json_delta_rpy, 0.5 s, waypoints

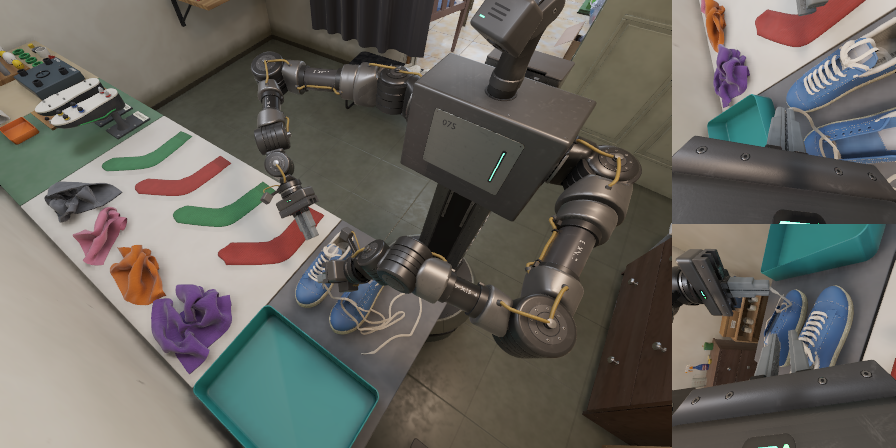R 477 -232 189, 32 79 -53, 48 -61 -63, 14. L 552 -119 179, 28 -60 -75, -69 42 -59, 1. Base. Camera 767 148 920, -41 -39 -83, -65 76 -4

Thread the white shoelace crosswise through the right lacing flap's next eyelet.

{"right": {"position": {"x": 0.3, "y": 0.3, "z": 0.1}, "rotation": {"roll": 0.0, "pitch": -0.1, "yaw": 0.1}}, "left": {"position": {"x": -0.2, "y": -0.2, "z": -36.6}, "rotation": {"roll": 2.4, "pitch": 30.5, "yaw": 18.0}, "grip": 0.00}, "base": {"forward": 0.1, "left": 0.0, "turn_left": 0.0}}
